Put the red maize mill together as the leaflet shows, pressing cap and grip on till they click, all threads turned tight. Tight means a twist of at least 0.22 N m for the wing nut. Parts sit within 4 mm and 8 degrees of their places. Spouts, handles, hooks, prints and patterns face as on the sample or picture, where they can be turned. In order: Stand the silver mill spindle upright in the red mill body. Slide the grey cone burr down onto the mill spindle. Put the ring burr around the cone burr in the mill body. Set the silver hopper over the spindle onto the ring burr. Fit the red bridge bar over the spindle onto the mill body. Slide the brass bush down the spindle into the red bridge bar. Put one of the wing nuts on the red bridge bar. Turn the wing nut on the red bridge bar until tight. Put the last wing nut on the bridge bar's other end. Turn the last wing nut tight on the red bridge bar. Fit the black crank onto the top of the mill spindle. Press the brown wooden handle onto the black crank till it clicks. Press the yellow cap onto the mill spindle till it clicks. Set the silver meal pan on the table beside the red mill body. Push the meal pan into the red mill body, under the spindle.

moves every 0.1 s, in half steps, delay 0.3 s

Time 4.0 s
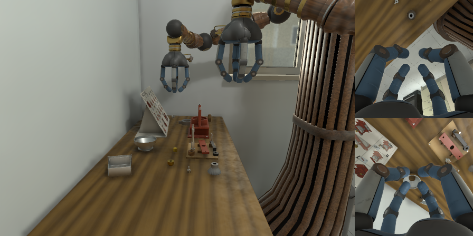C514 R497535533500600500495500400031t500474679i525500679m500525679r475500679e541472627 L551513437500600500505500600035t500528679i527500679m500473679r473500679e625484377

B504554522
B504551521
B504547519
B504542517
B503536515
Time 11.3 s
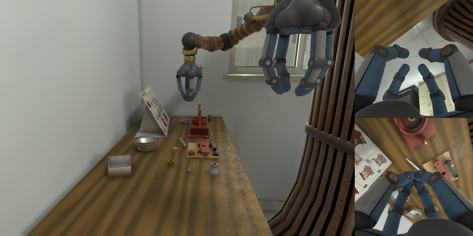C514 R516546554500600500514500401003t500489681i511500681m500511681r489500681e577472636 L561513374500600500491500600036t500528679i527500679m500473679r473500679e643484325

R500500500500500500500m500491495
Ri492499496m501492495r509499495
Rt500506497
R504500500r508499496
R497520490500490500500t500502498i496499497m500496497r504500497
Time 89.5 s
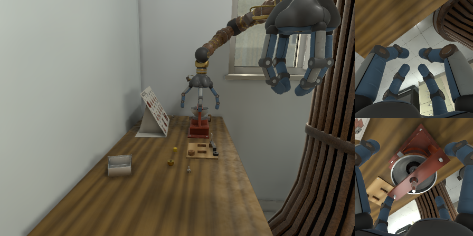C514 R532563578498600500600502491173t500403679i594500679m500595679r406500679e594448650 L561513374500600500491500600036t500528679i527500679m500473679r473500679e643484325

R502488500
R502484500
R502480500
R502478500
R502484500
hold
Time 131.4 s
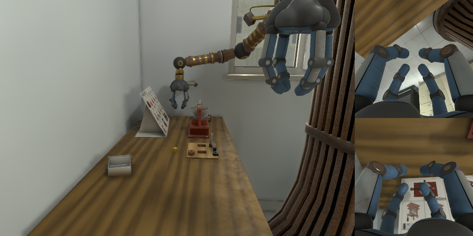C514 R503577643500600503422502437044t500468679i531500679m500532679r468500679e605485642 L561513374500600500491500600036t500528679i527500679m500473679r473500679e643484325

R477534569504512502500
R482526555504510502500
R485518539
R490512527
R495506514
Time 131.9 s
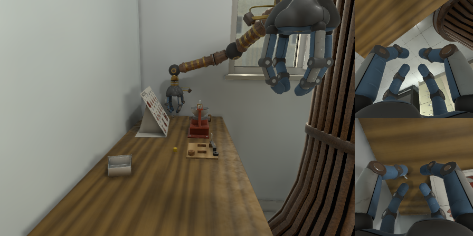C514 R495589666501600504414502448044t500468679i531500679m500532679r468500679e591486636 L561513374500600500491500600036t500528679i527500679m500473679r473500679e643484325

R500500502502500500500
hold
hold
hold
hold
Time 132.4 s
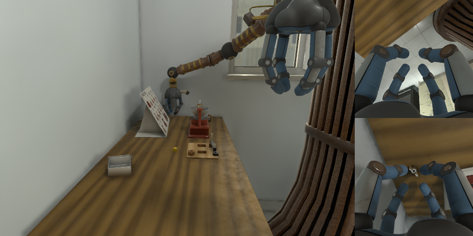C514 R493592673500600505413503450044t500468679i531500679m500532679r468500679e584486633 L561513374500600500491500600036t500528679i527500679m500473679r473500679e643484325

hold
R500496496
hold
hold
hold
R506516500
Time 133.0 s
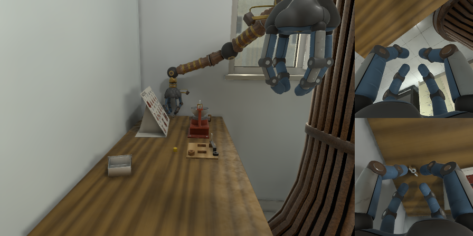C514 R493592673500600505413503451044t500468679i531500679m500532679r468500679e584486633 L561513374500600500491500600036t500528679i527500679m500473679r473500679e643484325

R508534503502502500500
R506536502
R502526498
R502512498
R502502498
hold
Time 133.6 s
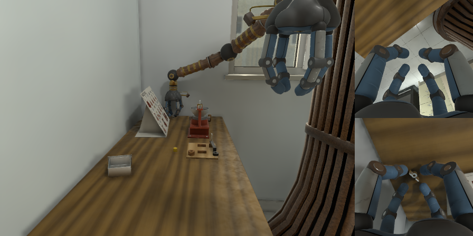C514 R493598673501600506413503451044t500468679i531500679m500532679r468500679e582488630 L561513374500600500491500600036t500528679i527500679m500473679r473500679e643484325

hold
Rt500503500i498500500m500497500r502500500
Rt500509500i492500500m500492500r508500500
Rt500513500i488500500m500488500r512500500
Rt500511500i489500500m500488500r512500500
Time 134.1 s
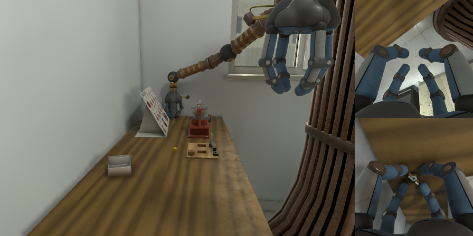C514 R493600673500600506413503451044t500468679i531500679m500532679r468500679e581489629 L561513374500600500491500600036t500528679i527500679m500473679r473500679e643484325

Rt500503498i496500498m500495498r504500498
Rt500505495i495500495m500491494r505500495
Rt500509493i492500493m500486490r508500493
Rt500509495i493500496m500487493
R502494500t500509496i495500498r505500498
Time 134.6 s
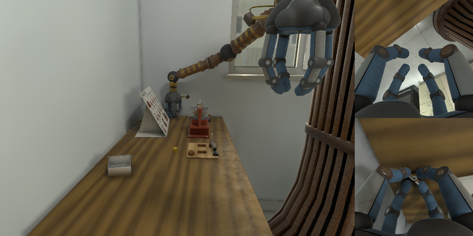C514 R493600673500600506413503451028t500477680i519500678m500524680r480500678e581489629 L561513374500600500491500600036t500528679i527500679m500473679r473500679e643484325

R502478498
R502460496
R511446483500498500500e536480531
R523440464500492500500
R532444446498470500500
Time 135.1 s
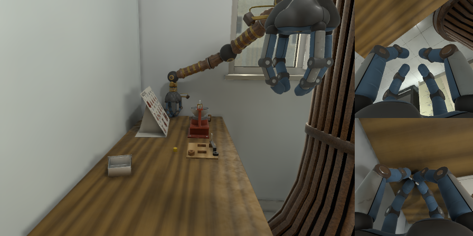C514 R493598673500600506413503451026t500477679i512500673m500523678r488500673e582488630 L561513374500600500491500600036t500528679i527500679m500473679r473500679e643484325

R535454436498446500500
R537460431498434498500e558486526
R537462429498432498500e552482524
R537464429498432498500e547480521
R539464429498432498500e543476521
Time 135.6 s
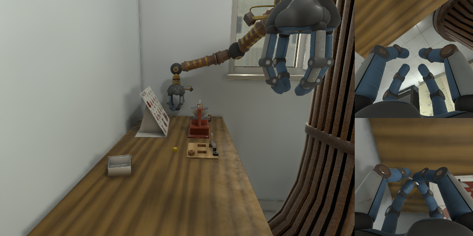C514 R499584663498600506425503433026t500478679i511500673m500523678r488500673e599485640 L561513374500600500491500600036t500528679i527500679m500473679r473500679e643484325

R539464431498432498500e537472521
R537462431498432498500e533470518
R537462429498432498500e527470516
R537464431498434498500e523468516
R537464431498434498500e519466515
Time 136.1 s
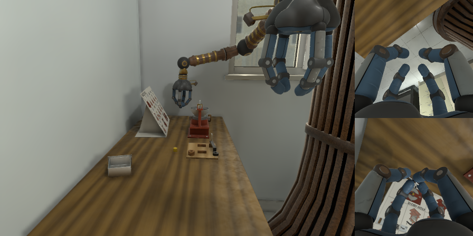C514 R509574644496600505480504402026t500478679i511500673m500523678r488500673e613479646 L561513374500600500491500600036t500528679i527500679m500473679r473500679e643484325

R537462429498432498500e515462515
R537462431498432498500
R537464431498434500500
R537464429498436500500
R537462429498442498500
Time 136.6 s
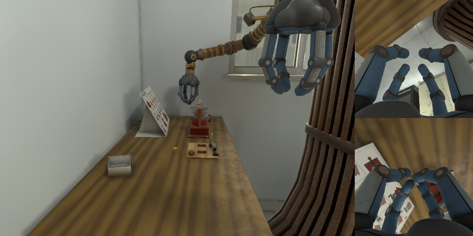C514 R519565625495600502542505409026t500478679i511500673m500523678r488500673e620469651 L561513374500600500491500600036t500528679i527500679m500473679r473500679e643484325

R539462427498466498500
R540464425498488498500
R535478434
R526494450
R514512473
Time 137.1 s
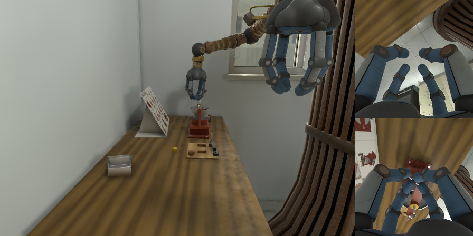C514 R529555605494600499581504442026t500478679i511500673m500523678r488500673e622460654 L561513374500600500491500600036t500528679i527500679m500473679r473500679e643484325

R505522492
R502518500
hold
hold
hold
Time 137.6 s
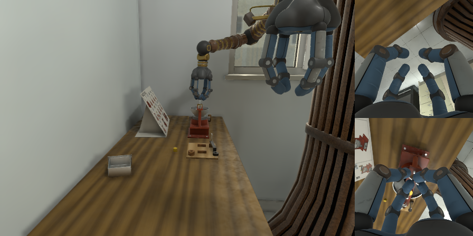C514 R534554595495600499582503443026t500478679i511500673m500523678r488500673e622462653 L561513374500600500491500600036t500528679i527500679m500473679r473500679e643484325

R502502500504500500500
R500508500506500498500
R500508500
R502506500
R502506500
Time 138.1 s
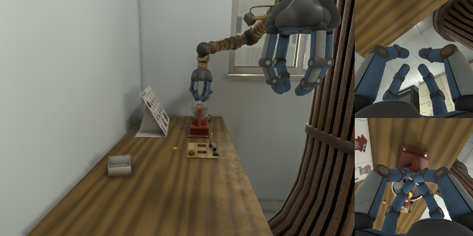C514 R534556595496600501582504443026t500478679i511500673m500523678r488500673e620463653 L561513374500600500491500600036t500528679i527500679m500473679r473500679e643484325

R502506500
R504506500
R502504500500508500500
R502502500500544500500
R502500498498582502500
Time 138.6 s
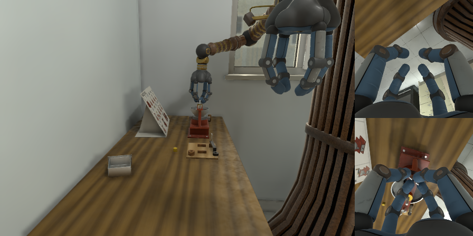C514 R534558595496600501582504443026t500478679i511500672m500523678r488500673e620464653 L561513374500600500491500600036t500528679i527500679m500473679r473500679e643484325

R502500498496602504500
R502500498496606502500
R502500500496608502500m498488494
R502500498496608502500
R502500498498608502500
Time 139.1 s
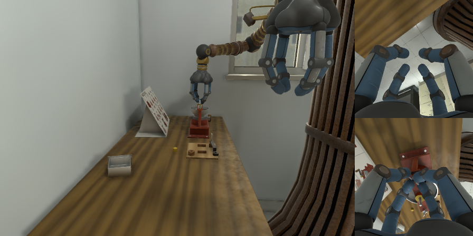C514 R534559595496600501533503406026t500477679i511500672m501523678r488500673e624474650 L561513374500600500491500600036t500528679i527500679m500473679r473500679e643484325

R500500498498602502500
R500500500498566502500
R502500500500524500500
R502500500500504500500
R500500500
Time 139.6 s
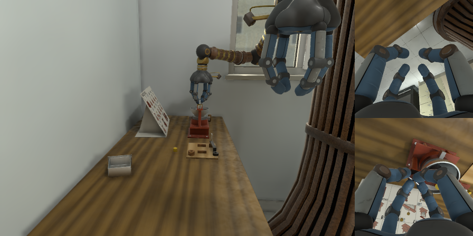C514 R534559595496600502441499419026t500477679i511500672m500523678r488500673e630494640 L561513374500600500491500600036t500528679i527500679m500473679r473500679e643484325

Rt500507496m499490495
Rt500503499m500496499
Rt500499500m500501500
Rt500499500i501500500m500501500r498500500
Rt500498499i502500500m500502499r497500500
Rt500498499i503500500m500502499r496500500
Rt500495500i508500502m500505500r493500502
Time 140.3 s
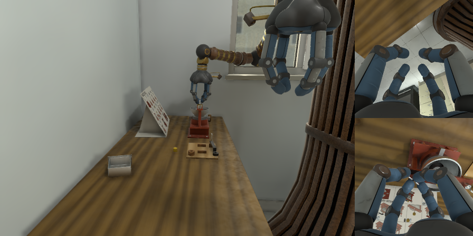C514 R534559595496600502437499422029t500476679i511500673m500524679r488500673e630496638 L561513374500600500491500600036t500528679i527500679m500473679r473500679e643484325

Rt500490500i517500504m500509500r485500504
Rt500492501i517500505m500508501r485500505
Ri513500504r487500504
R504498500t500499500i507500502
R516496497498500496500i504500502r496500502e499480514
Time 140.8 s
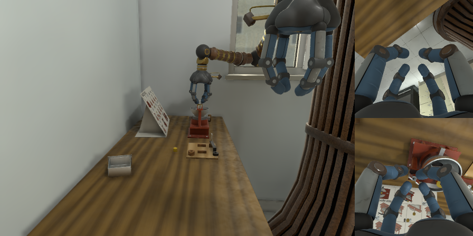C514 R534559595496600502437499422044t500468679i523500675m500531678r477500675e630496638 L561513374500600500491500600036t500528679i527500679m500473679r473500679e643484325

R531494494496500494500r497500501e500458526
R532494504e506444532
R521498520498500498500e508444531
R494500532e493462520
R471500538e477480510
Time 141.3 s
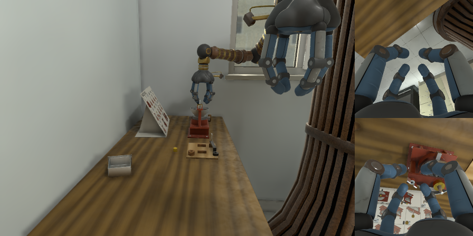C514 R539558595499600501437500422049t500465679i534500679m500534679r466500679e632489643 L561513374500600500491500600036t500528679i527500679m500473679r473500679e643484325

R481500541e493488508
R509498543m496498499e524490506
R536498529m496497499e542490503
R550496506m497495498e537476509
R537482485e511458517
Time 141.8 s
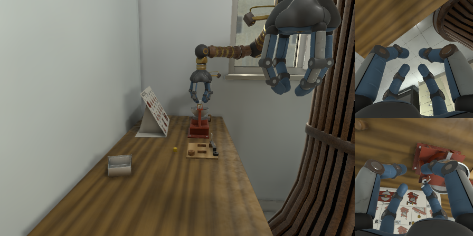C514 R536558604500600500437500422053t500465679i534500679m501538680r466500679e632482646 L561513374500600500491500600036t500528679i527500679m500473679r473500679e643484325

R514466473m503495499e485462517
R493472463
R481492462m503500500
R480516472m502502500
R485532491
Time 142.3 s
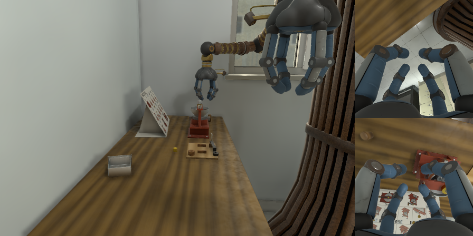C514 R543554602499600500437500422048t500465679i534500679m498533678r466500679e636475649 L562513374500600500491500600036t500528679i527500679m500473679r473500679e643484325

R481524513m501502501
R476508528
R491498539
R513498543m497499500
R534498527m497497499
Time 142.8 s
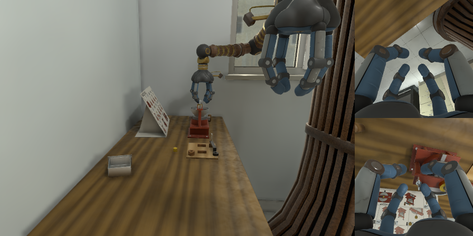C514 R537558599500600500437500422050t500465679i534500679m501535679r466500679e629478648 L561513374500600500491500600036t500528679i527500679m500473679r473500679e643484325

R548498503m498495498e535472511
R537482485m501495498e509450519
R516466473m504496498e485458515
R495472464m505498499e468484506
R483492463m503501500
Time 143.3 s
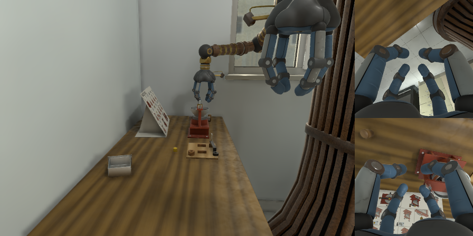C514 R542558605499600500437500423051t500465679i534500679m494536679r465500679e635474650 L561513374500600500491500600036t500528679i527500679m500473679r473500679e643484325

R480516472m501502501
R483532491
R479524511
R476506528
R491498539
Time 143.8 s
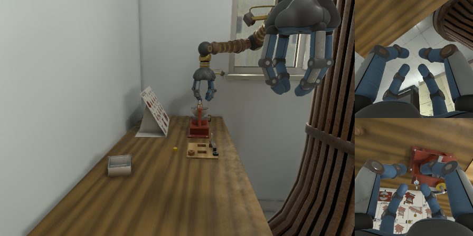C514 R539556597500600500437500422049t500465679i534500679m500534678r465500679e628471651 L561513374500600500491500600036t500528679i527500679m500473679r473500679e643484325

R515498543
R536498527
R548498503m498496499e533474508
R535482485m501495499e505450516
R516466475e485454515
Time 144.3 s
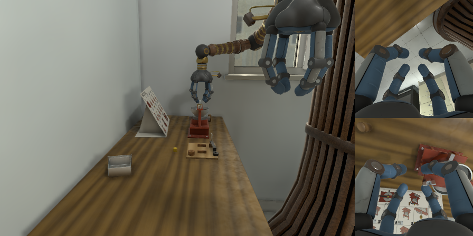C514 R537558605500600500437500422053t500465679i534500679m500538680r465500679e629471651 L561513374500600500491500600036t500528679i527500679m500473679r473500679e643484325

R503472480m505498499
Rm503500500
Rm501501500
hold
hold
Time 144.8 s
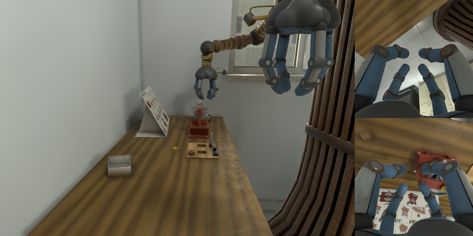C514 R543553602499600500437500422048t500465679i534500679m500533678r465500679e632463653 L561513374500600500491500600036t500528679i527500679m500473679r473500679e643484325

Rm500501500
hold
R502500500
hold
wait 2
R493498481
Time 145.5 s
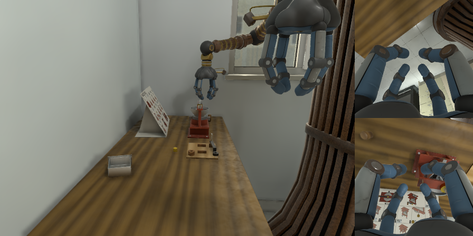C514 R543554602500600500437500422049t500465679i534500679m500534679r465500679e631463653 L561513374500600500491500600036t500528679i527500679m500473679r473500679e643484325

R484502467
R482518475
R483532491
R477522510
R474506530
R493498542
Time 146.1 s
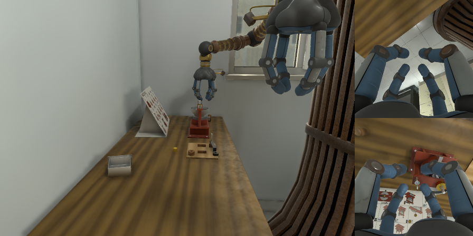C514 R539556597500600500437500422049t500465679i534500679m500534679r465500679e625466652 L561513374500600500491500600036t500528679i527500679m500473679r473500679e643484325

R519498543m497499500
R538498525
R548496499m498496499
R533480482m500495499
R512466473m504495499
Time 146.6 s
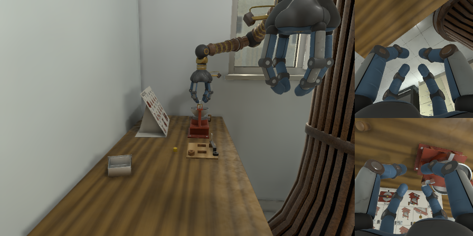C514 R537558605500600500437500422053t500465679i534500679m501538680r465500679e627465653 L561513374500600500491500600036t500528679i527500679m500473679r473500679e643484325

R492474465m504498500
R483494463m503501500
R480518474m501502500
R483532491e472516494
R479522513
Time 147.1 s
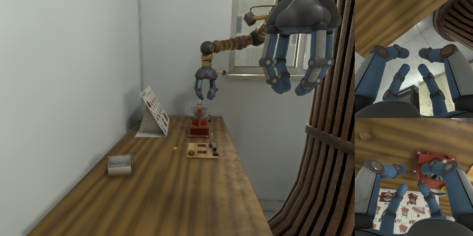C514 R542553601499600500437500422047t500465679i534500679m499532679r465500679e631464653 L562513374500600500491500600036t500528679i527500679m500473679r473500679e643484325

R476506530
R493498540
R517498541
R538498525
R548496501m499495499
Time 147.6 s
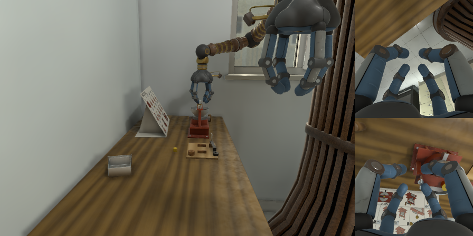C514 R535558601500600500437500422051t500465679i534500679m502536679r465500679e625466652 L561513374500600500491500600036t500528679i527500679m500473679r473500679e643484325

R533480484
R512466473m504495499
R493474463m504498500
R483494463m502501500
R480518474
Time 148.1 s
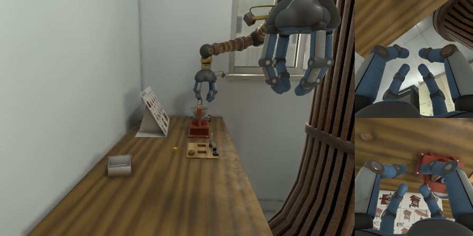C514 R543557604499600500437499422049t500465679i534500679m496534679r465500679e633464653 L561513374500600500491500600036t500528679i527500679m500473679r473500679e643484325

R483532491m500502500
R479522513
R476506530
R493498540
R517498543m497499500e528482506
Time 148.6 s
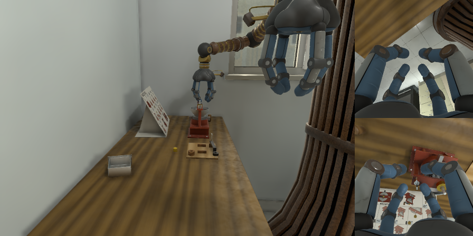C514 R539557597500600500437500422049t500465679i534500679m500534679r465500679e625467652 L561513374500600500491500600036t500528679i527500679m500473679r473500679e643484325

R538498525
R548496503m497492498
R537482489m501486496
R520470477m508481495
R502474466m512476493
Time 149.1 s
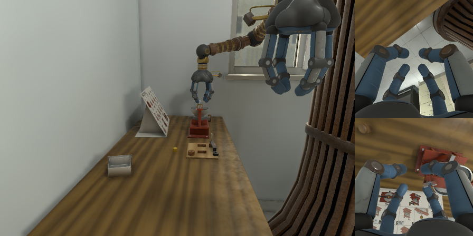C514 R539558605499600500437499422060t500465679i534500679m498545682r465500679e629464653 L561513374500600500491500600036t500528679i527500679m500473679r473500679e643484325

R491490463m510481494
R484516473m503497499
R483532489m500505502
R477524510m499507503
R474514532m497512506
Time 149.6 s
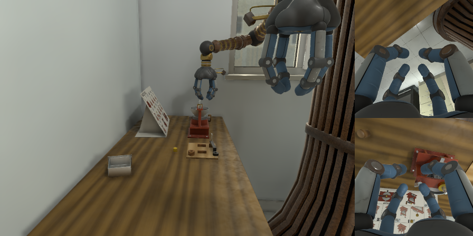C514 R541554599499600500437500423043t500465679i534500679m500528677r465500679e629464653 L562513374500600500491500600036t500528679i527500679m500473679r473500679e643484325

R491512547m495515508
R512512551m486518509
R534512533m487517508
R545512511m483511506
R534498494m485505505
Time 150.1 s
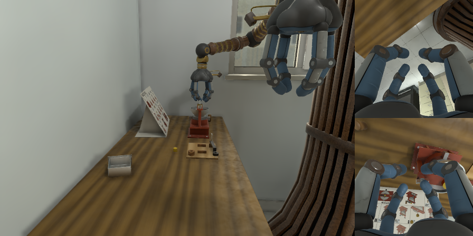C514 R536557601499600499438499422041t500465679i534500679m510526674r465500679e626466652 L562513373500600500491500600036t500528679i527500679m500473679r473500679e643484325

R511486481m489499503e478488504
R469490462m495495500
R442500448m497495499
R457518459m501497499
R487528483m506495498
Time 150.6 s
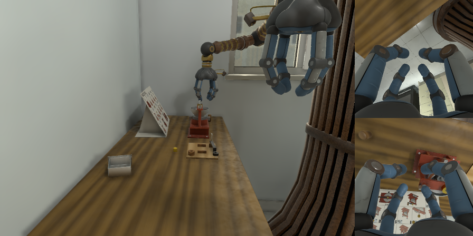C514 R542554601499600499437498422056t500465679i534500679m494541682r465500679e628464653 L561513374500600500491500600036t500528679i527500679m500473679r473500679e642484325

R504518500m507496498
R508504503m506497498
hold
hold
hold
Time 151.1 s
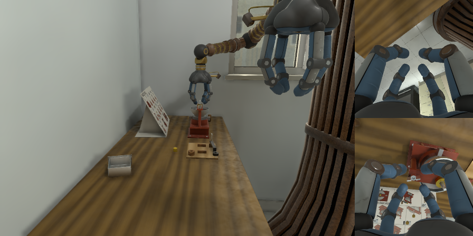C514 R534559595500600500437500422051t500465679i534500679m497536680r465500679e620468651 L561513374500600500491500600036t500528679i527500679m500473679r473500679e643484325

hold
R500498500
hold
R502500500
hold
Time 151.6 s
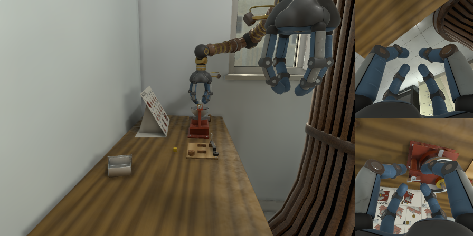C514 R534559595500600500437500422049t500465679i534500679m500534679r465500679e620468651 L561513374500600500491500600036t500528679i527500679m500473679r473500679e643484325

hold
hold
R502498500500486500500t500505500i494500500m500495500r505500500
R502498500500474500500
R502498500500480500500t500505500i494500500m500495500r505500500
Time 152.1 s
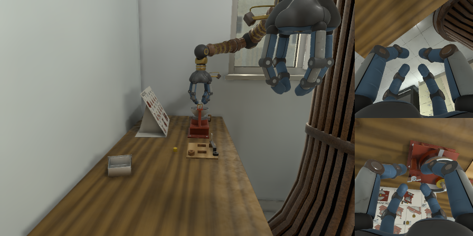C514 R534559595500600500437500422049t500465679i534500679m500534679r465500679e620468651 L561513374500600500491500600036t500528679i527500679m500473679r473500679e643484325

Rt500505500i494500500m500495500r505500500
Rt500505500i494500500m500495500r505500500
Rt500505500i494500500m500495500r505500500
Rt500505500i494500499m500494500r506500500
Rt500505500i494500499m500494500r506500500
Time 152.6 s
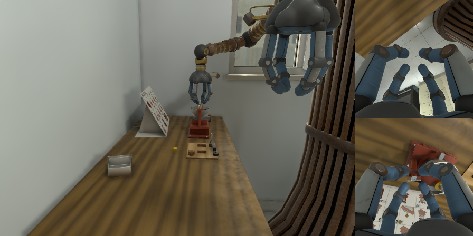C514 R534559595500600500448500415036t500473679i526500679m500528679r472500679e619466652 L561513374500600500491500600036t500528679i527500679m500473679r473500679e643484325

Rt500505500i494500500m500494500r506500500
R504498498t500505500i495500500m500494499r506500499
Rt500505500i495500500m500494499r506500499
Rt500505500i494500500m500494500r506500500
Rt500505500i494500500m500495500r502500500
